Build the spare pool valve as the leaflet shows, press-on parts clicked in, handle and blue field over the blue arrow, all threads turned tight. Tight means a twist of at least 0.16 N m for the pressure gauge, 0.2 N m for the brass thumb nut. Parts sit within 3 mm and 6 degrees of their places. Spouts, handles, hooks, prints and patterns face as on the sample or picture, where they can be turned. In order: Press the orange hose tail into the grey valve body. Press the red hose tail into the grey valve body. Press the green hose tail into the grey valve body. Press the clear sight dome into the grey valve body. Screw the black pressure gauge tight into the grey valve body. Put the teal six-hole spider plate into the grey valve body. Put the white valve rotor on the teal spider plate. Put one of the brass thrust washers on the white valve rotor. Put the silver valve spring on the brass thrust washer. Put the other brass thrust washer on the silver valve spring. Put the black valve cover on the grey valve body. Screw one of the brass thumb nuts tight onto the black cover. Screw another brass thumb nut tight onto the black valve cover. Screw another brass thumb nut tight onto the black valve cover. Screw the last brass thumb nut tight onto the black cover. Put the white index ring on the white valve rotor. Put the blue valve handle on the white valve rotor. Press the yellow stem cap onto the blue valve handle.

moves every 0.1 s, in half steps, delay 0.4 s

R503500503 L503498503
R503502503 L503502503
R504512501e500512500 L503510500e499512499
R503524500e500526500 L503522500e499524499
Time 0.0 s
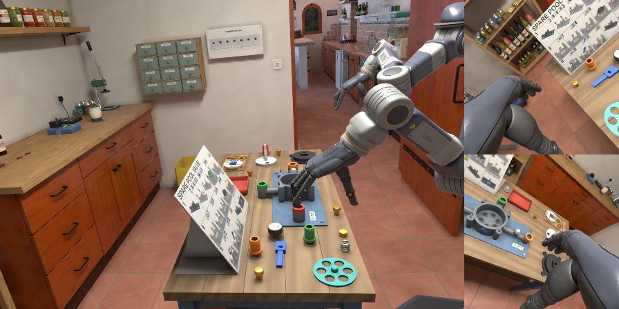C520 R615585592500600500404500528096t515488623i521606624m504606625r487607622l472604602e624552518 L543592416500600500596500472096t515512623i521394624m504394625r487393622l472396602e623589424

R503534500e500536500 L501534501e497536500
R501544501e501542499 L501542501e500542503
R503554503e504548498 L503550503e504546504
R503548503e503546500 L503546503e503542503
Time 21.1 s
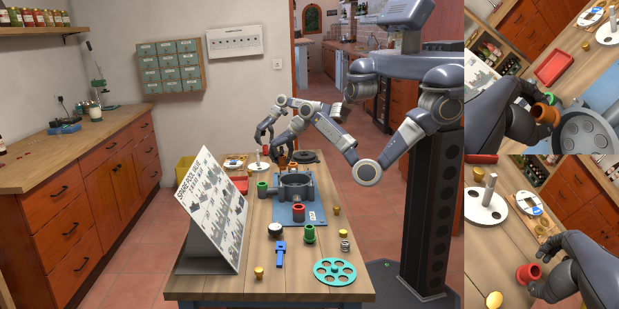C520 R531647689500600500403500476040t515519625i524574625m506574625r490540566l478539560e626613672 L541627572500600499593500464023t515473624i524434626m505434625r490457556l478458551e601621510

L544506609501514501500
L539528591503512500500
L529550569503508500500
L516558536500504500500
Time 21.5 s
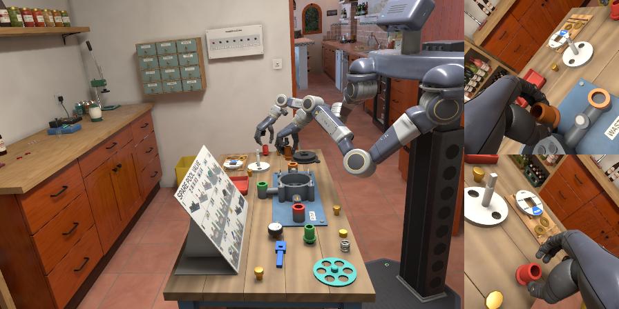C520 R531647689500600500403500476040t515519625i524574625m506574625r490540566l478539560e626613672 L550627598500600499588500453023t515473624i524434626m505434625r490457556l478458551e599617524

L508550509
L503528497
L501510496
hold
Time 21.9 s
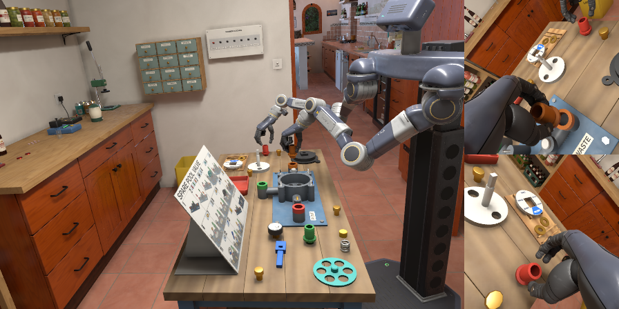C520 R531647689500600500403500476040t515519625i524574625m506574625r490540566l478539560e626613672 L556637613500600499585500448023t515473624i524434626m505434625r490457556l478458551e602617531

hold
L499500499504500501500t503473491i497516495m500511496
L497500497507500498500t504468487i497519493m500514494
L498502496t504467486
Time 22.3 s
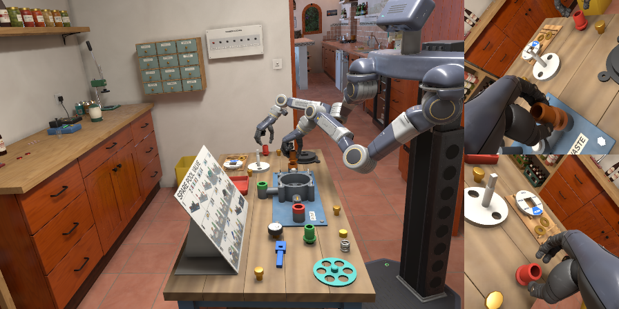C520 R531647689500600500403500476040t515519625i524574625m506574625r490540566l478539560e626613672 L556641613500600499585500448023t515473624i524434626m505434625r490457556l478458551e603619531

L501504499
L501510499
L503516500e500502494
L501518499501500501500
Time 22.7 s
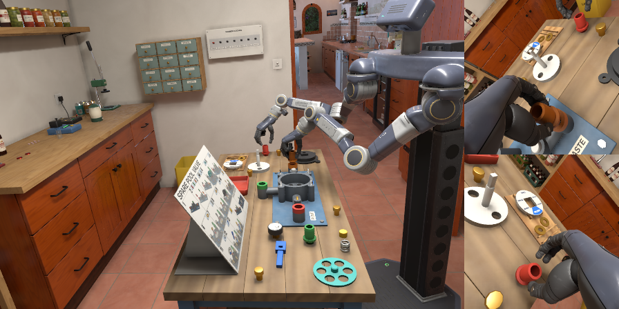C520 R531647689500600500403500476040t515519625i524574625m506574625r490540566l478539560e626613672 L556641613501600503585501448023t515472624i524434626m505435625r490457556l478458551e604620530

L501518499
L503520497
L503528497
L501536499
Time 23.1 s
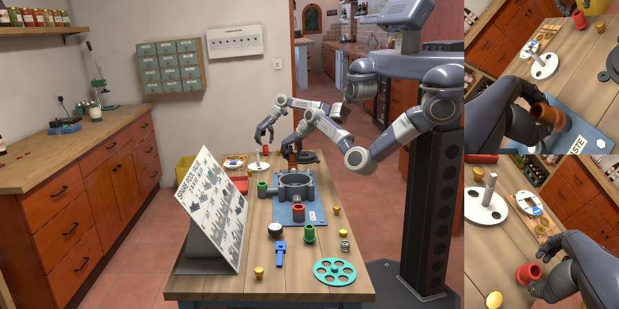C520 R531647689500600500403500476040t515519625i524574625m506574625r490540566l478539560e626613672 L555645613501600503585501448023t515472624i524434626m506435625r490457556l478458551e604621529

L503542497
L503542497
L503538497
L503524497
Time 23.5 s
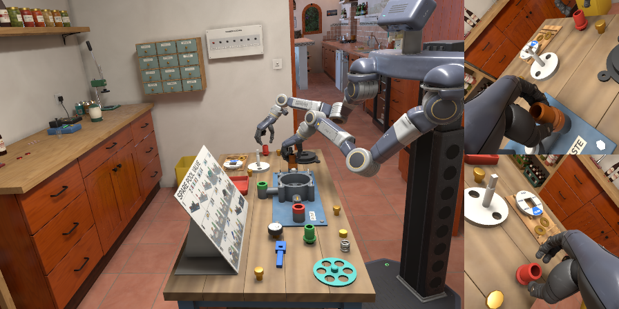C520 R531647689500600500403500476040t515519625i524574625m506574625r490540566l478539560e626613672 L555646614499600504585503448023t514473624i524435625m505436624r490457556l478458551e605621528

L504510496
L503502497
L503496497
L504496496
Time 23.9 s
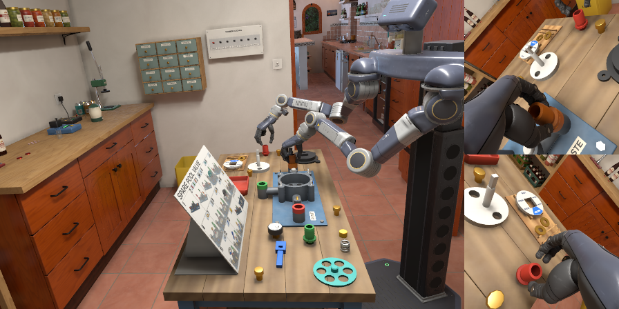C520 R531647689500600500403500476040t515519625i524574625m506574625r490540566l478539560e626613672 L555646614499600504585503448023t514474624i524436625m505436623r490457556l478458551e605621528

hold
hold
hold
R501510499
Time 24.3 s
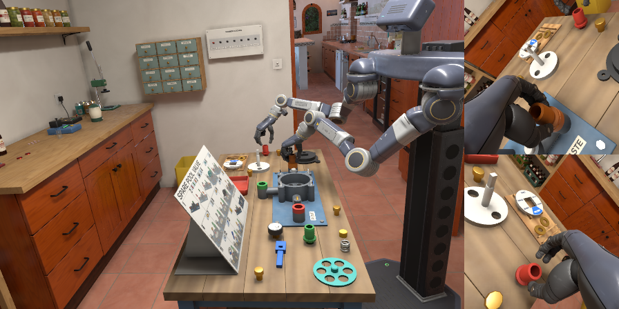C520 R531647689500600500403500476040t515519625i524574625m506574625r490540566l478539560e626613672 L555646614500600503585501448023t515474624i524435625m505436624r490457556l478458551e605621528

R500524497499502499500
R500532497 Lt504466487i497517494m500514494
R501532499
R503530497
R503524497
